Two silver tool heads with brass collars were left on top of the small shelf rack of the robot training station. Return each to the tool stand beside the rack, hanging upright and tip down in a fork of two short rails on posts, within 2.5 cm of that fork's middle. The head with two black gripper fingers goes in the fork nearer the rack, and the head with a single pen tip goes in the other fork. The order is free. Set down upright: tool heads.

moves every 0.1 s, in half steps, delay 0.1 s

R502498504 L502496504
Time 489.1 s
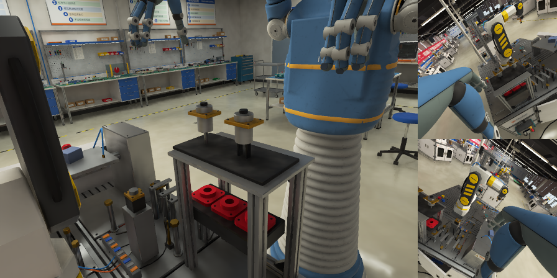C521 R461495498500600500427500432154t526483696i537667699m507668700r478668694e563385585 L578512400500600500573500568153t527517696i537333698m507332700r478331694e707406434

Ri499500500m500497500
Ri496500500m500469498r500484502
Ri493500499m501430477r500434490
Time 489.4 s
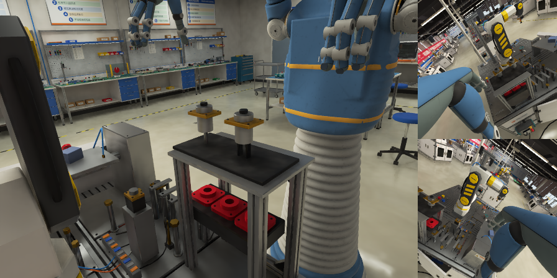C521 R461495498500600500427500432154t526483696i537667699m507667700r478668694e563385585 L578512400500600500573500568153t527517696i537333698m507332700r478331694e707406434

Ri491500499m503414440r502406454
Rm503438433r504420417
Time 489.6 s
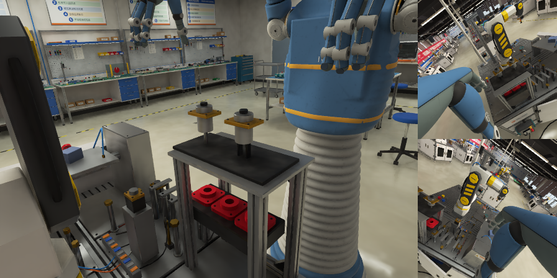C521 R461495498500600500427500432131t526483696i532666698m507613687r478622691e563385585 L578512400500600500573500568153t527517696i537333698m507332700r478331694e708406434

Rm503474452r504464426
Rm501494481r502493460
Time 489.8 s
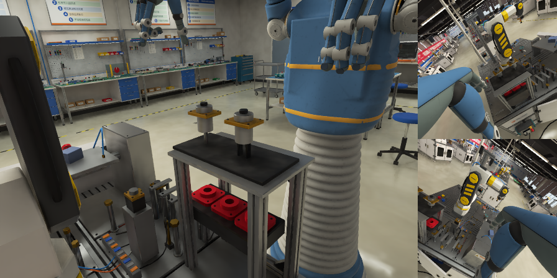C521 R461495498500600500427500432111t526482696i527667697m510573636r481565630e563385585 L578512400500600500573500568153t527517696i537333698m507332700r478331694e708406434

Rm500498490r500500489
R499498504m500500493 L499498504
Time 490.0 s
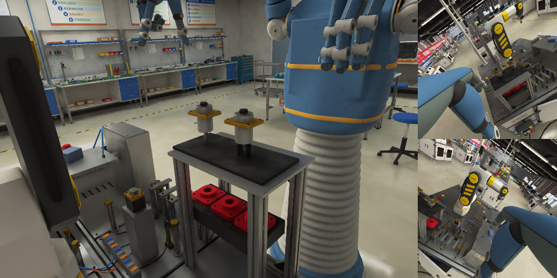C521 R461495498500600500427500432110t526482696i527667697m511570627r482565609e563385585 L579512400500600500573500568153t527517696i537333698m507332700r478331694e708406434

R503502492498500499500t500507502i500485502r500500499
R512510467497500498500t500512502i500481502
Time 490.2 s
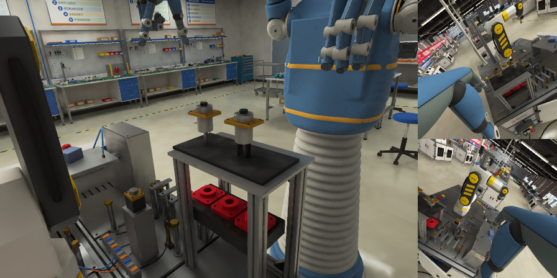C521 R461495498500600500427500432110t526482696i527666698m510570621r481564607e563385585 L578512400500600500573500568153t527517696i537333698m507332700r478331694e707406434

R524520435495500496500i500484501
R534528408494500495500t500512500i500488500
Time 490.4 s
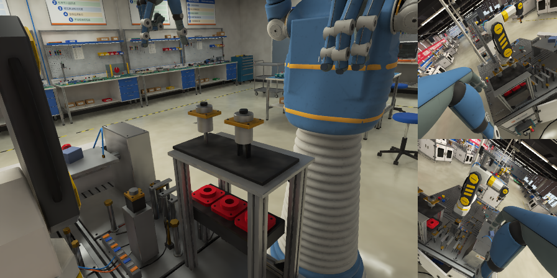C521 R462496495501600499427500432093t527492698i527650700m511570620r482564607e562386582 L578512400500600500573500568153t527517696i537333698m507332700r478331694e707406434

R539532392494500495500t500510499i500487500
R541536386492500494500t500510499i500487500
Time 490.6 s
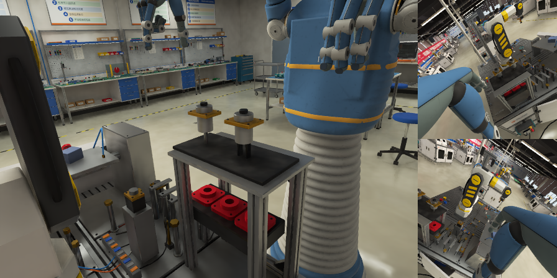C521 R464498489502600498427500432086t527496698i527646700m511570620r482564607e562388579 L578512400500600500573500568153t527517696i537333698m507332700r478331694e707406434

R542538384491500496500t500511500i500487500
R541538386489500494500t500513500i500487500
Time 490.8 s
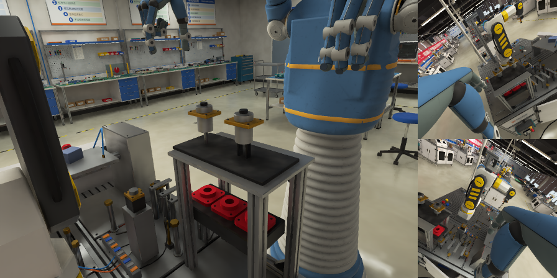C521 R467501479505600497427501432074t527503698i527636700m511570620r482564607e562391573 L578512399500600500573500568153t527517696i537333698m507332700r478331694e707406434

R542536387488500496500t500513500i500495500
R540534387488500496500t500511500i500495500
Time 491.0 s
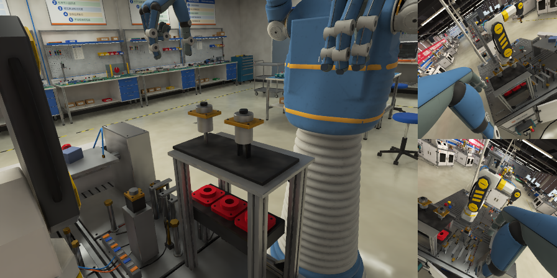C521 R472506466507600494427501432060t527513698i527626700m511570620r482564607e561396564 L578512399500600500573500568153t527517696i537333698m507332700r478331694e707406435

R540536387488500496500t500511500i500497500
R539536384488500496500t500501500i500497500
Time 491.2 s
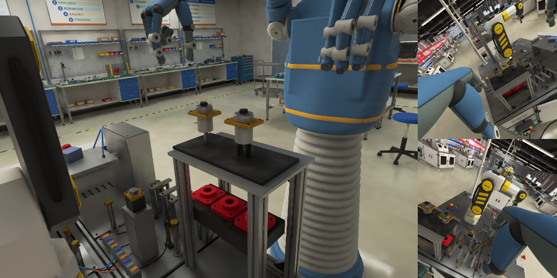C521 R475509455508599492427501432053t527519698i527625700m511570620r482564607e561400558 L578512400500600500573500568153t527517696i537333698m507332700r478331694e707406435

R539538384489500494500t500507500i500489499m500500496r500501497
R539536384488500496500t500504500i500499500m500500499r500500499
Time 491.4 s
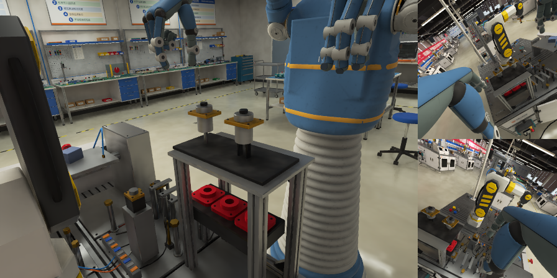C521 R478512448510599490427501432048t527523698i527624700m511570620r482564607e561403555 L578512400500600500573500568153t527517696i537333698m507332700r478331694e707406435

R541536386488500496500m500500501r500500501
R541536386488500496500
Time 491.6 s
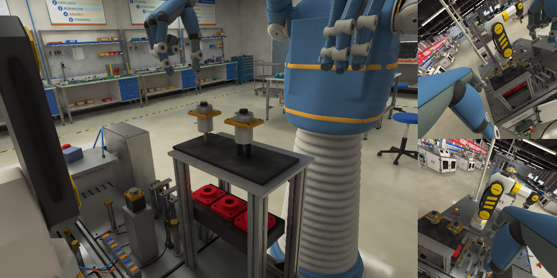C521 R481515437512599488427501432043t527525698i527618699m511570617r482565605e560408549 L578512399500600500573500568153t527517696i537333698m507332700r478331694e707406435

R541536386486500495500i499502500r500500501
R541536386486500495500
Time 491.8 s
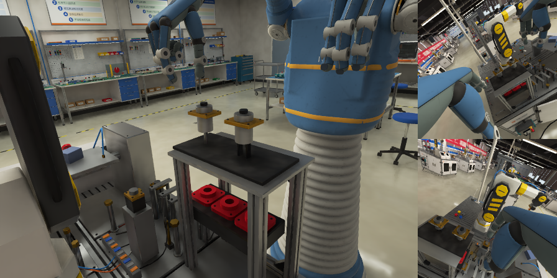C521 R485519424514598486427501432044t527527698i527622700m511570620r482565607e560417540 L578512399500600500573500568153t527517696i537333698m507332700r478331694e707406435

R538532393488500496500 L501496506
R534528408490502497500e482596444
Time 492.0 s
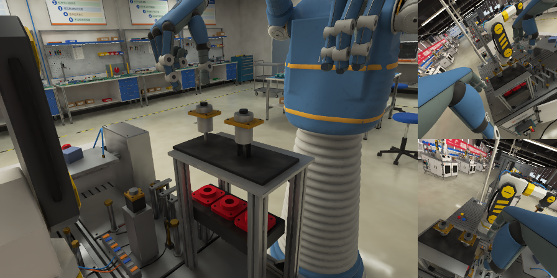C521 R488523414516597483427500431044t527527698i526623700m511570620r482565607e560425535 L578512399500600500573500568153t527517696i537333698m507332700r478331694e707406435

R524518435491502498500
R512508467
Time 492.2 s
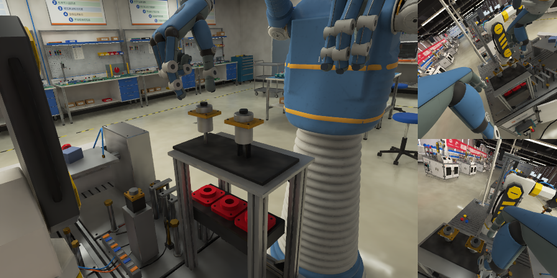C521 R491525407518597482427501431044t527527698i526623700m511570620r482565607e560428532 L578512399500600500573500568153t527517696i537333698m507332700r478331694e707405435

hold
hold
